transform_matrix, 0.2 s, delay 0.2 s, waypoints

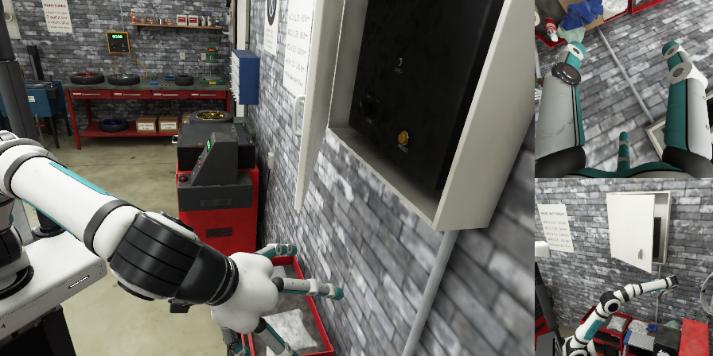R 754 167 1417, 23 66 -71, 29 65 70, 158, tips 0 -90 147, 86 -28 147, 53 73 147, -53 73 147, -85 -28 147. Camera 930 -168 1823, -48 76 -44, 83 56 5
matrix: -0.928 0.292 0.232 0.754 0.371 0.654 0.660 0.167 0.040 0.698 -0.715 1.417; gripper: 0.158; thumb: 0.000 -0.090 0.147; index: 0.086 -0.028 0.147; middle: 0.053 0.073 0.147; ring: -0.053 0.073 0.147; little: -0.085 -0.028 0.147

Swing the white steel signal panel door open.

matrix: -0.919 0.284 0.274 0.796 0.383 0.477 0.791 0.217 0.094 0.832 -0.547 1.454
